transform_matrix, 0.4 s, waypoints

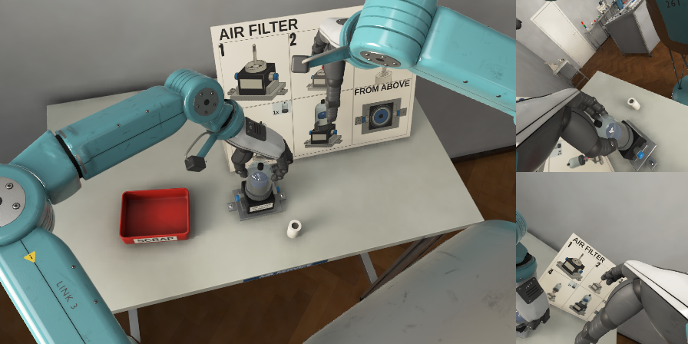R 557 20 320, 0 0 -100, 100 0 0, 96, tips 15 -12 123, 24 105 124, 6 106 125. L 519 112 122, -1 0 -100, -1 100 0, 39, tips 15 -20 124, 25 -74 125, 7 -74 126. Base. Camera 127 166 799, 50 -6 -86, -5 -100 5
right matrix: 0.000 1.000 -0.001 0.557 1.000 0.000 0.000 0.020 0.000 -0.001 -1.000 0.320; gripper: 0.096; thumb: 0.015 -0.012 0.123; index: 0.024 0.105 0.124; middle: 0.006 0.106 0.125
left matrix: -1.000 -0.012 -0.006 0.519 -0.012 1.000 0.004 0.112 0.006 0.004 -1.000 0.122; gripper: 0.039; thumb: 0.015 -0.020 0.124; index: 0.025 -0.074 0.125; middle: 0.007 -0.074 0.126
base: 0.000 0.000 0.000

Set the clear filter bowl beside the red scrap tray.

right matrix: 0.000 1.000 0.000 0.556 1.000 0.000 0.000 0.020 0.000 0.000 -1.000 0.320; index: 0.023 0.105 0.124
left matrix: -0.825 -0.565 -0.003 0.519 -0.565 0.825 0.005 0.112 -0.001 0.006 -1.000 0.127; gripper: 0.024; thumb: 0.017 -0.042 0.118; index: 0.023 -0.061 0.123; middle: 0.006 -0.060 0.121
